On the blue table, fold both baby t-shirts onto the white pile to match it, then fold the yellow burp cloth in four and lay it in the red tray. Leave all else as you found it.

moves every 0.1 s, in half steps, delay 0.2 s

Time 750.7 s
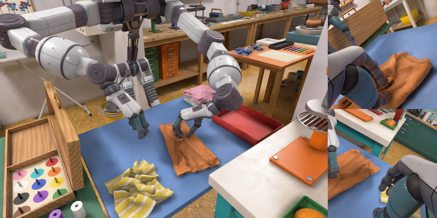C530 R472616413514599504562495422040t521527653i530588654m506588654e344528472 L519636432476597500597524499018t522459652i530421654m506419654e561564534

Lt500506501
Lt500506502
Lt500507502
Lt500507502
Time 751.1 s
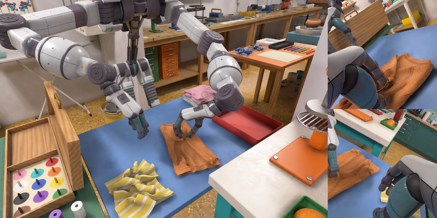C530 R472616413514599504562495422040t521527653i530588654m506588654e344528472 L519635432474597500597526499020t521461652i530421655m506420654e561565534

L500502500500500497500t500508501
L500502500499500494500
L502504501501500491500t500508501
L502502501501500488500
L500500500499500487500t500506501i500499500m500499500
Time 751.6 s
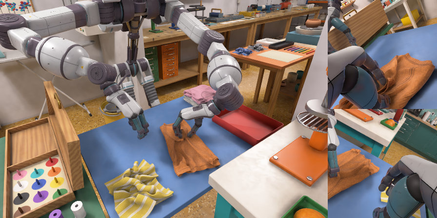C530 R472616413514599504562495422040t521527653i530588654m506588654e344528472 L519635432476597500597524499023t521464653i530421655m506420654e562564535

L500498500500500486500
L498496499499500484500
L497494500500500483500
L499494502500500483500t500499500i500499500m500499500
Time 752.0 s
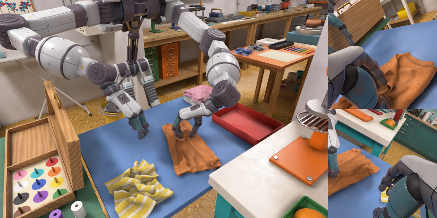C530 R472616413514599504562495422040t521527653i530588654m506588654e344528472 L519635432486599500599514499028t521468654i530420655m506420654e563562535

L500492500501500481500t500497499
L503492500499500480500i500498500m500498500
L504494501499500480500i500498500
L510496500501500478500t500501500i500497500m500497500e505466493
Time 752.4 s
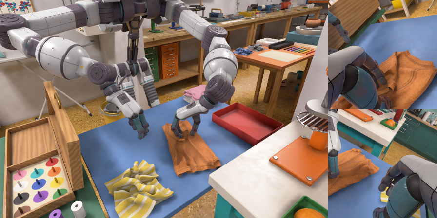C530 R472616413514599504562495422040t521527653i530588654m506588654e344528472 L520634432499600500600501499029t521469654i530419655m506419654e565558534

L516494499501500478500
L520492499500500483500t500503500i500497500m500497500
L526494501500500490500t500502500
L532490500t500503500i500497500m500497500
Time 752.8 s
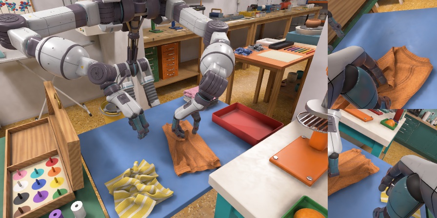C530 R472616413514599504562495422040t521527653i530588654m506588654e344528472 L522633432515599500599485499031t521468653i530416655m506416654e566551532

L532488500500496500500t500503500
L527482500499494504500t500503500i500497500m500497500
L523474499499492509500t500504500i500496500m500496500
L520470497498490510500i500497500m500497500
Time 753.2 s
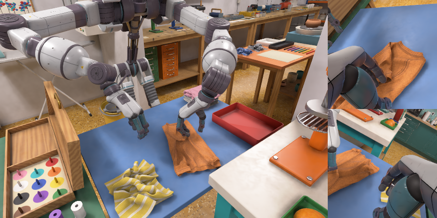C530 R472616413514599504562495422040t521527653i530588654m506588654e344528472 L528631432519598500598481500036t521470653i530413655m506413654e568549533

L518472495498488510500t500505500i500496500m500496500
L515474493499488512500t500502500i500498500m500498500
L514478488498490513500t500505500i500495500m500495500
L512482484498490513500t500502500i500498500m500498500
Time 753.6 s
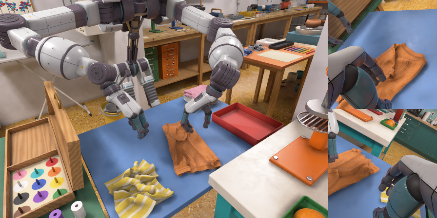C530 R472616413514599504562495422040t521527653i530588654m506588654e344528472 L533625432512599500599488508045t521475653i530409655m506409654e573549537

L508486481498490513500t500505500i500495500m500495500e498500499
L507486480498490513500t500502500i500499500m500499500
L505488479498492513500t500505500i500496500m500496500
L503490478499492512500t501502500i500498500m500498500
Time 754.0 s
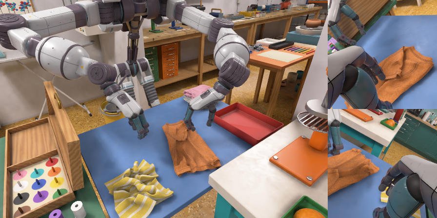C530 R472616413514599504562495422040t521527653i530588654m506588654e344528472 L535621429502600499599498516053t521478653i530405655m506405654e574549537

L502490477498492510500t501505500i500495500m500495500
L501492478499492509500t500502500i500498500m500498500
L499496480499494509500t500505500i500496500m500496500
L499494480497494508500t500502500i500498500m500499500
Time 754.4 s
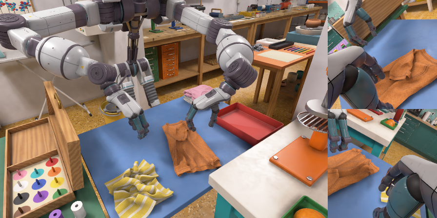C530 R472616413514599504562495422040t521527653i530588654m506588654e345528472 L535618424494600498598506521060t521482653i530402655m506402654e571550536

L500496483498494506500t500505500i500495500m500495500
L498496486499496504500t500504500
hold
hold
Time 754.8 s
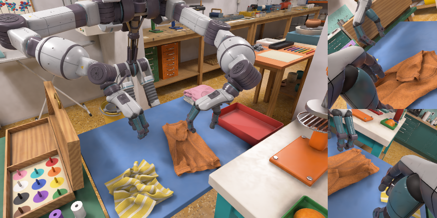C530 R472616413514599504562495422040t521527653i530588654m506588654e345528472 L535617420488599497596513526068t521486653i530397655m505398654e568551534

hold
R499500502 L498500496500496500500t500499500m500501500
R495500504 L494500491500490500500t500498500i500502500m500502500
R493500507 L489500488500486500500t500495500m500501500
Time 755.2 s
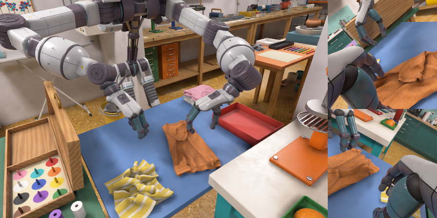C530 R472616413514599504562495422040t521527653i530588654m506588654e344528472 L534617419487599497595514527074t521489653i530395655m505395654e567551533

R493500507 L489500488500484500500t500498500i500501500m500501500
R494500508 L488500486500482500500t500497500i500502500m500501500
R493500510 L486502485499480502500t501491500i500506500m500504500
R492500511 L483502483499478502500t500498500i500503500m500503500e516498512
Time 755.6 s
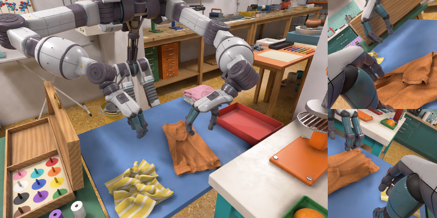C530 R471616414514599504562495422040t521527653i530588654m506588654e343528473 L533617416487599496593514535069t521486653i530396655m505396654e568552534

R490500510 L484502481497476500500t500495500i500504500
R490498510 L485500480498474499500t500487498i499509499m500506499
R489498512 L482500480500474500500t500499500i500503500m500503500
R491500513 L481500479499474502500t500501500i500501500m500501500
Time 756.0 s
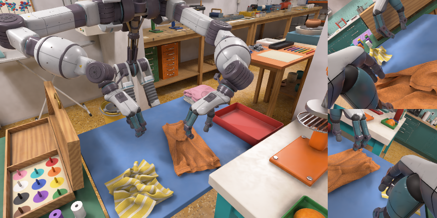C530 R469616417514599504562495422040t521527653i530588654m506588654e341528474 L529617413488599494586514550061t522482653i530400655m506399654e570552536

R489502512 L481502479497472500500t500504501i500500501m500501501
R489500512 L482504477497470500500t500502500i500500501m500499500
R491500513 L481502479499470502500t500494500i500504500m500502500e506480499
R490500515 L481504479499470502500t500499500i500503500
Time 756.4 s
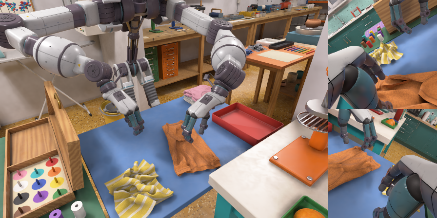C530 R467616419514599504562495422040t521527653i530588654m506588654e339528476 L526617408489599491574514566055t522478653i530405655m506402654e572551537

R491500513 L482502477500468500500t500496500i500504499m500505500
R491502513 L479506478500468500500m500505500
R491500513503502500500 L480504476501470498500i500502500m500505500
R491500513 L480506476504470501500i500502500m500501500
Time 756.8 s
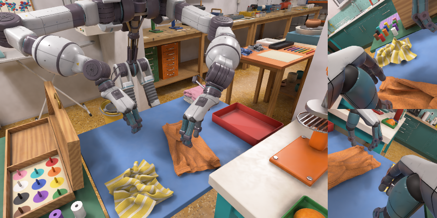C530 R465616422514599504562495422040t521527653i530588654m506588654e336528478 L522618403490599489557514581049t522476653i530408655m506404654e572546535

R492500511503504500500 L482508477506468502500t500490498i500507499m500502499e474458472
R493500510501504498500 L481510479506468499500t500498500i500501500m500503500
R495500511501504498500 L482510477506470499500t500495500i500504500m500503500
R495500511 L481512479506470499500t500503501i500498501m500500501
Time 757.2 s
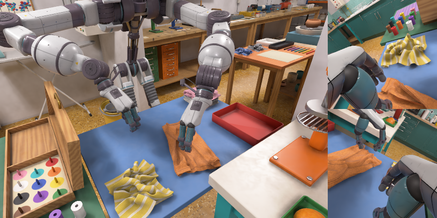C530 R463616425514599505561496421040t521527653i530588654m506588654e334527480 L518620398491599491536512592042t522473653i530412654m506408654e568539531

R495500511503504500500 L483512478506470499500i500499500m500502500
R493500510 L485512480506470499500t500502500i500499500e460498477
R495500511501504498500 L485514480506472499500t499500500e463516483
R495500511501504498500 L485518482504474501500t500498500i500502500m501500500e464528485
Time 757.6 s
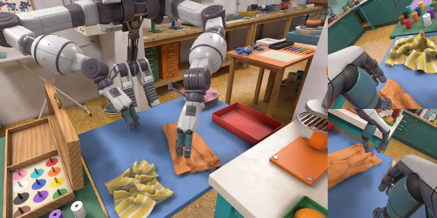C530 R462616427515599506558496419040t521527653i530588654m506588654e333527481 L514622394493600493515508599038t522471653i530413655m506411655e560534525

R496500512 L487518484504474501500t500494499i500504499m500501499e465532487
R496500512502502501500 L489518485506474499500t500499500i500501500m500501500e464534489
R495500514503504500500 L489520488506476499500t500495500i500503500m500502500e463536491
R494500513 L491520489503482500500t500502501i500499501m500500501e465532490
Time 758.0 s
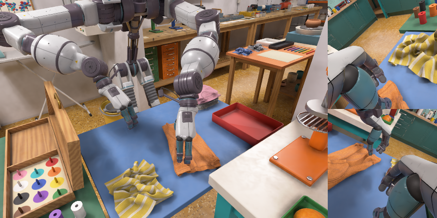C530 R460616429516598507556496418040t521527653i530588654m506588654e331527483 L511625390493600496495503600035t522469653i530414654m506413654e552539522

R495500514501506498500 L493518490503488500500m500501500e467526494
R496502517504508498500 L493522493501494498500e472528495
R498500516504510498500 L493526493e475530497
R501500516504510498500 L497524493e480528498
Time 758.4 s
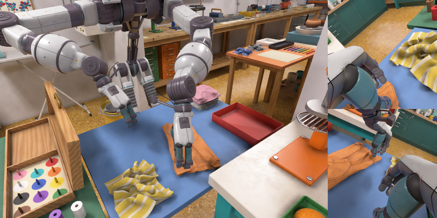C530 R459616432517598507554497416040t521527653i530588654m506588654e330527484 L509629388493600499481500598033t522468653i530415655m506414654e545546520

R503500517504508498500 L496522495e481524499
L500512497e493514500
hold
L501500498
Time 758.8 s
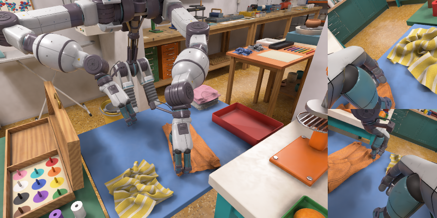C530 R459616436519598509548499412040t521527653i530588654m506588654e329527485 L508634386493600499480500598034t521469653i530415655m506414654e540551519

hold
hold
hold
hold
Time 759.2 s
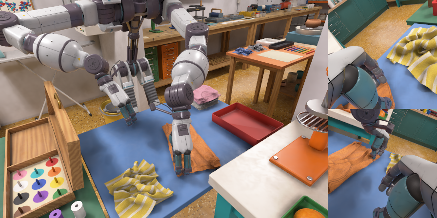C530 R459616436519598509547499412040t521527653i530588654m506588654e329527485 L508635386493600498480500598034t521469653i530415655m506414654e540552519

L500502503
L504506505e504512505
L504508505e505518506
L504506505e505516506
L502504504e505510503
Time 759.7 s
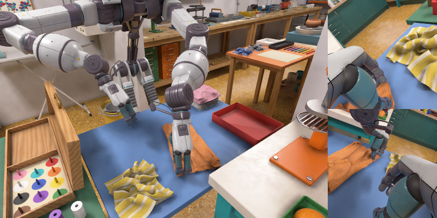C530 R459616436519598509547499412040t521527653i530588654m506588654e329527485 L509635386493600498480500598034t521469653i530415655m506414654e540553520

hold
hold
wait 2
L498500499
hold
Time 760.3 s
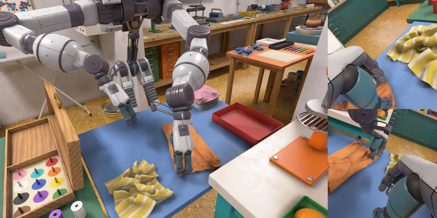C530 R459616436519598509547499412040t521527653i530588654m506588654e329527485 L509636387493600498480500598034t521469653i530415655m506414654e541555521

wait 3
L500502500
L500504500
hold
L500502500
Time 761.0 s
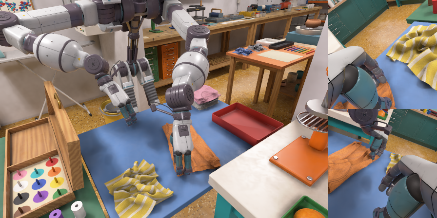C530 R459616436519598509547499412040t521527653i530588654m506588654e329527485 L509636387493600498480500598034t521469653i530415655m506414654e541555521

L500504500
hold
hold
L500504500m500501501
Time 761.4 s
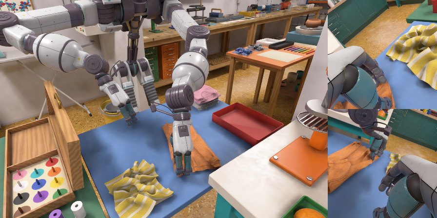C530 R459616436519598509547499412040t521527653i530588654m506588654e329527485 L509637387493600498480500598034t521469653i530415655m506414654e540556521

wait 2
L500506500
Lt500500499
Lm500499500
Lm500499501
hold
Lm500499501
Lt500498500i500502499m500501500
Lt500496500i500505499m500502500
Lt501486497i500511497m500505498
Lt502477494i500516496m500508498
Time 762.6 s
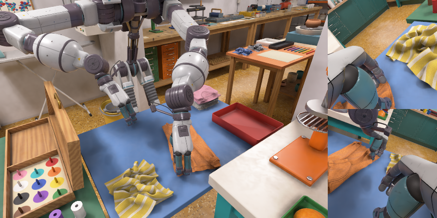C530 R459616436519598509547499412040t521527653i530588654m506588654e329527485 L509637387494600498480501598032t522469653i530416654m506416654e540556521

Lt503471490i500519494m500511497
Lt502480493
L500502500t501491497i500507498m500505499
L500502500t500497500i499505500m500501501
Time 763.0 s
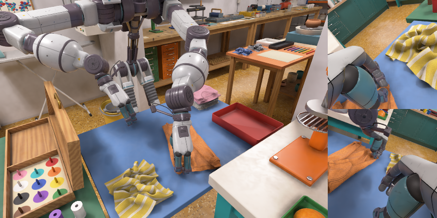C530 R459616436519598509547499412040t521527653i530588654m506588654e329527485 L509637387494600498480500598000t523449648i530430651m506426651e540556521

Lt499502502i499502501m500499502
L500504500t499504502i500501501
Lt499504502m500499502
Lt499505502i500499501
Lt500505502i500498501
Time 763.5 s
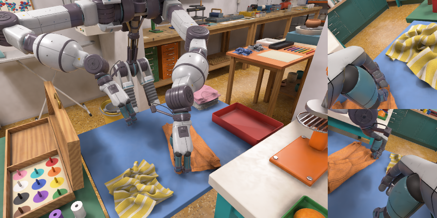C530 R459616436519598509547499412040t521527653i530588654m506588654e329527485 L509637387493600498480500598001t522451650i530431653m506429652e540556521

hold
Lt500503501i500498501m500498502
Lt500505501i500495501m500495502
Lt499507501i500493501m500493502
Li500492501m500492502
L500506500t500505501i500493501m500492502
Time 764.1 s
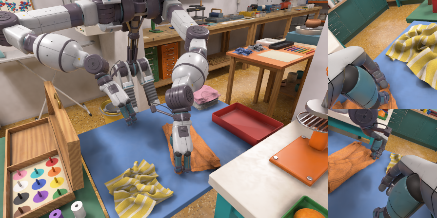C530 R459616436519598509547499412040t521527653i530588654m506588654e329527485 L509637387494600498480501598009t522457652i530428654m506428653e540556521

Lt500504501i500495501m500493502
Lt500501501i500498501m500496502
L500506500t500496500i500502500m500499501
Lt501490498i500506498m500502500
L501506498t501485496i500510497m500504499
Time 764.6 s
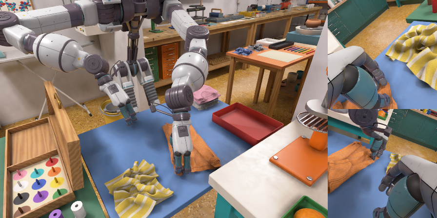C530 R459616436519598509547499412040t521527653i530588654m506588654e329527485 L508637387494600498480501598019t521462653i530422655m506423653e540556521

Lt502481493i500512496m500506498
Lt502483493i500511496m500506498
Lt503478491i500514495m500507498
Lt503477490i499516494m500506498
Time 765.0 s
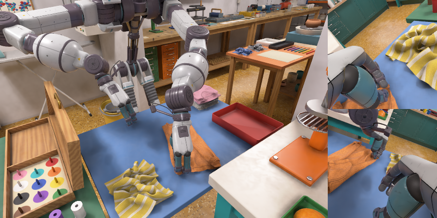C530 R459616436519598509547499412040t521527653i530588654m506588654e329527485 L509637387494600498480500598001t522450650i530430652m506427652e540556521

Lt503477490m500505499
L500504500t503480491
Lt503484494i500514495m500503500
L500506500t503488496i500512496m500501500
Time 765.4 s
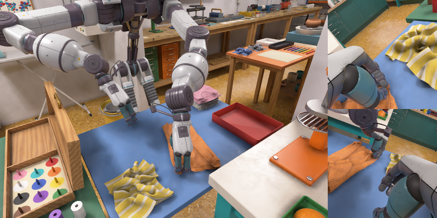C530 R459616436519598509547499412040t521527653i530588654m506588654e329527485 L508637387493600498480500598000t521447650i529429653m506432651e540556521

Lt502492498i500509498m500500501
Lt501496499i500507498m500499501
L500506500t502490497i500510497m500501500
hold
Lt503481492i499516494m500504498
L500504500t504474488i499521491m501507497
Lt504473487
L500506500i499522491m501507497
hold
Lt504473487
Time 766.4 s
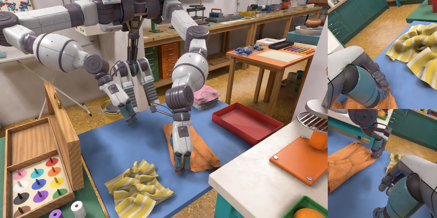C530 R459616436519598509547499412040t521527653i530588654m506588654e329527485 L508637387493600498480501598000t521447651i529430654m506433652e540556521

Lt505472487m500507497
Li500523490
hold
Lm501508497
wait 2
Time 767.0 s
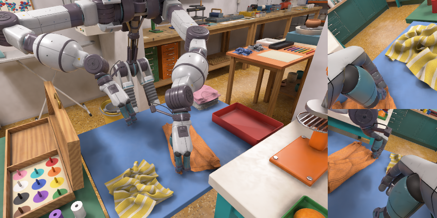C530 R459616436519598509547499412040t521527653i530588654m506588654e329527485 L508637387493600498480501598000t518448651i524429654m506433653e540556521

L501500498499498504500t507471487
L501496498500498507500
L501492498500498510500
L500488500499496512500
L500486500497496515500i504524490
L500486500496496517500
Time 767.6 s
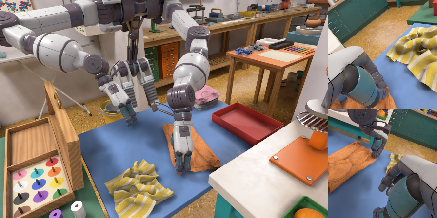C530 R459616436519598509547499412040t521527653i530588654m506588654e329527485 L508636386489599498479500598000t518447651i525429654m506433653e541556521

L503486500497496518500
L504486501496496519500t505471486m500509496
L506484502496498519500
L509482504495498521500
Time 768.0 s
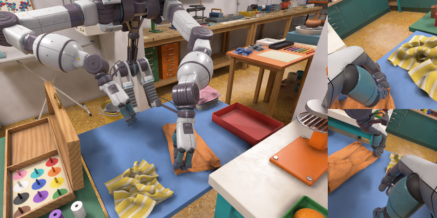C530 R459616436519598509547499412040t521527653i530588654m506588654e329527485 L508633386478597495476499597000t520446651i532432654m506433653e545558523

L510480502495496521500
L515486503495496521500
L512492504494498523500
L515498503494496523500
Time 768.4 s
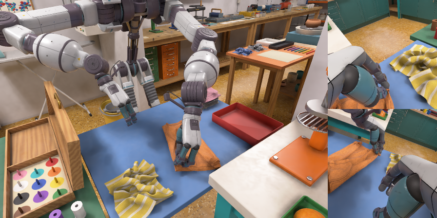C530 R459616436519598509547499412040t521527653i530588654m506588654e329527485 L509629387466594492475499597000t520446651i532433654m506433653e551560527

L517500504493496524500e523522523
L520500507493496524500m501510495
L520502509492496521500
L519502508492494521500
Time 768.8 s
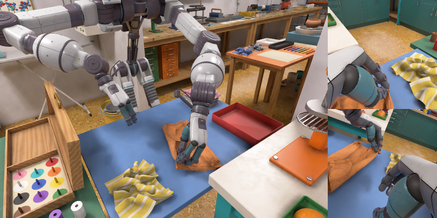C530 R459616436519598509547499412040t521527653i530588654m506588654e329527485 L511627387449585486472499596000t520446651i532433654m506433653e556565531

L521504508495494521500
L521504508493496520500
L519508508495496518500
L519512508494496515500
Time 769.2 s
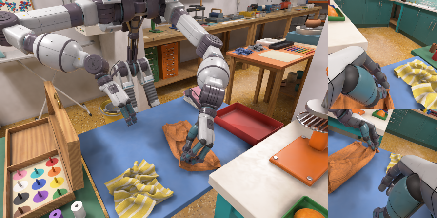C530 R459616436519598509547499412040t521527653i530588654m506588654e329527485 L515627389438576480468499595000t520446651i532434654m506433653e560571537

L515512506495496514500
L515514506495496514500
L514514505496496512500
L515514506496496509500
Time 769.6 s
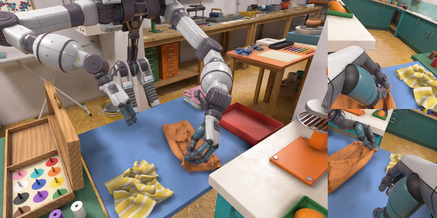C530 R459616436519598509547499412040t521527653i530588654m506588654e329527485 L519628390430567475466499594000t520446651i532434654m506433653e561577541

L512510504496498509500
L509510504497498508500
L506506502
hold
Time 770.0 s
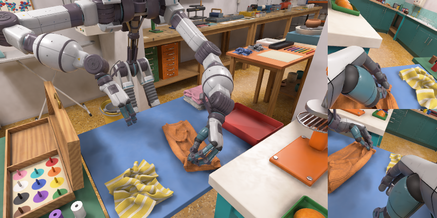C530 R459616436519598509547499412040t521527653i530588654m506588654e329527485 L522631391426561472464499593000t520445651i532434654m506433653e560582544

L500500500
Li497520491
hold
hold
L504498501
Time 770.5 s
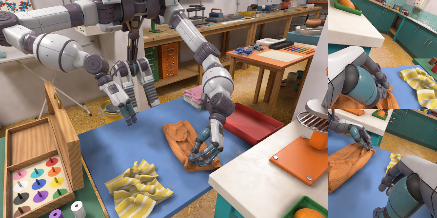C530 R459616436519598509547499412040t521527653i530588654m506588654e329527485 L522631391425559471463499593000t520446651i532434654m506433653e559583544

L510498502
L514498505
L515500506
L518500505
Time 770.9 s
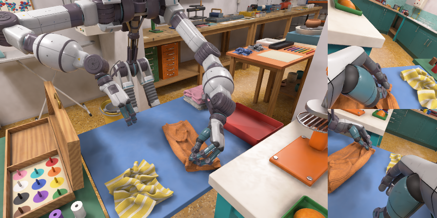C530 R459616436519598509547499412040t521527653i530588654m506588654e329527485 L523631391425559471463499593000t520446651i532434654m506433653e560583545

L518498505
L514498505
L509500504
L506500502
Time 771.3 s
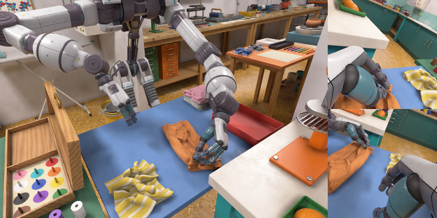C530 R459616436519598509547499412040t521527653i530588654m506588654e329527485 L527631393425559471463499593000t520445651i532435654m506433653e562583546

hold
hold
hold
hold
